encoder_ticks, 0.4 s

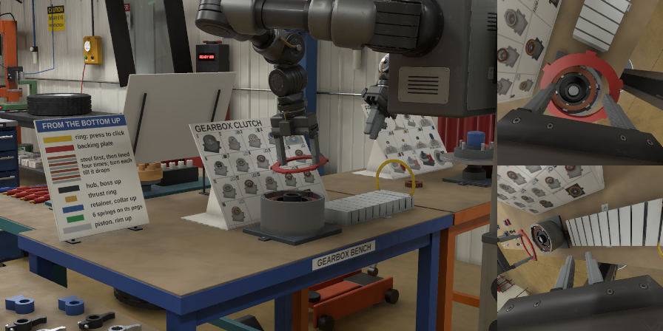R joints 101 52 -114 124 -44 8 -19, 437 -197 1052, 0 52 -85, 0 -85 -52, 22. L joints 98 22 -112 116 -60 0 102, 439 104 1002, -3 -18 -98, -98 -16 6, 87. Torso joints 843. Camera -720 1420 1268, 71 -69 -16, -70 -71 0
3198,2640,750,3454,1547,2139,1835,22,3157,2297,777,3369,1370,2043,3210,87,843

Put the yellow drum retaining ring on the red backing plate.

3271,2620,682,3441,1364,2103,1823,22,3160,2230,727,3353,1311,2013,3145,110,846
